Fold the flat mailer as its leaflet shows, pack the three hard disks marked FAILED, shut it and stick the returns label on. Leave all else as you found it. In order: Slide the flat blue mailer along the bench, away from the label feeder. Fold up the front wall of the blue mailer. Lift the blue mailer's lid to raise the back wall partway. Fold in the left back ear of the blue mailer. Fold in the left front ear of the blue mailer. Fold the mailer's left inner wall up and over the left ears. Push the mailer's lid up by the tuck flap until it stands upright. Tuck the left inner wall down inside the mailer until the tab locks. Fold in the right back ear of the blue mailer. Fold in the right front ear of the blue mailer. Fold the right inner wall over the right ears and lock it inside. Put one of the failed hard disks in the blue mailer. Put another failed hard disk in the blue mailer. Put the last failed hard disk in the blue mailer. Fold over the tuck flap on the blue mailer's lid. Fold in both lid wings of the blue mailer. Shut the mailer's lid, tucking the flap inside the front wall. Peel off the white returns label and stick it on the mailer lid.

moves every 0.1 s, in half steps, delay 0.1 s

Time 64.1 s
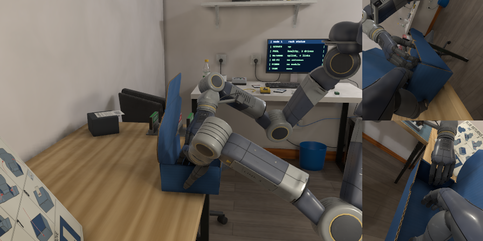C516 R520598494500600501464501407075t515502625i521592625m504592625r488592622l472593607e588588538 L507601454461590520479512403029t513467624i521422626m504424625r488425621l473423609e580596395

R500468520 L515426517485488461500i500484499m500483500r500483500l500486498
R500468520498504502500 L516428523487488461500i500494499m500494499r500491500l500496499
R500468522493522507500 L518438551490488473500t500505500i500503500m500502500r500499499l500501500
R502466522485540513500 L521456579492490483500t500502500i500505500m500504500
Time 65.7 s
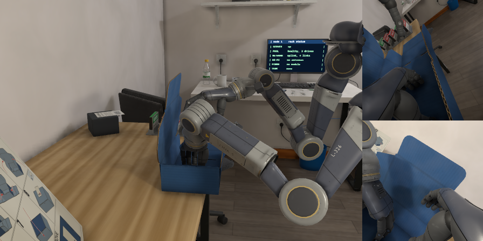C516 R517573501452586484413451499075t515502625i521592625m504592625r488592622l472593607e610601526 L515606475499600500501500400075t515498624i521408625m504409624r488407622l472407607e564588404

R493500489493518507500 L502518498
R498500496
Lm499499502
Li500501501
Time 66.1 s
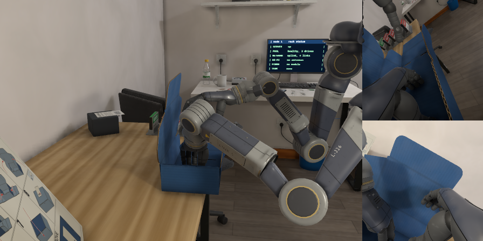C516 R516573499447584486415448511075t515502625i521592625m504592625r488592622l472593607e613602523 L515606475499600500501500400075t515498624i521408625m504409625r488407622l472407607e564588404

R496500500
R480498504 Lm499498502
R460498507500502500500
R451498510
R453496508 Lt501500500
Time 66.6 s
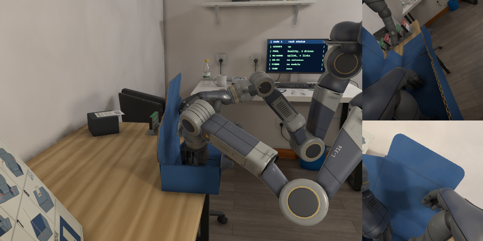C516 R511573499447584486415448511075t515502625i521592625m504592625r488592622l472593607e609601524 L515606475499600501501501400075t515498624i521409626m504409625r488407622l472407607e564588404

R458496508 Li500500499m499497501
R466498507m499500500
R480498504m499501500 Li501499499
Li500499500m499496502
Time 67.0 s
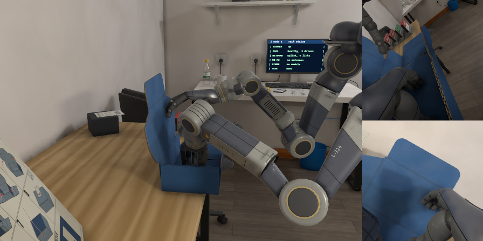C516 R502572501447584486415448511074t515502625i521592625m504591625r488591622l472593607e602599526 L515606475499600501501501400074t515498624i521409625m504409625r488407622l472407607e564588404

R508498499r500502500
R520500496 Lt501500501
R524500496m500501500r500502500
R526500502500500498500r500501500
